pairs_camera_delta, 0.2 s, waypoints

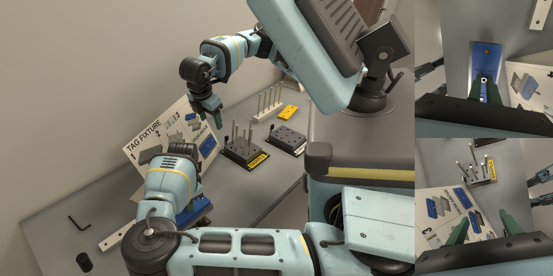R 13 -58 916, 23 64 73, 69 42 -58, 68. L -61 212 840, 3 80 60, -59 -47 65, 12. Base. Camera 787, -3 -79 -61

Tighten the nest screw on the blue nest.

R: position x=+0 y=+0 z=+0 rotation rx=+0.0 ry=+0.0 rz=+0.1 | L: position x=+0 y=+0 z=+0 rotation rx=+0.0 ry=+0.1 rz=+0.1 grip=-12 | base forward=+0 left=+0 turn_left=+0.0
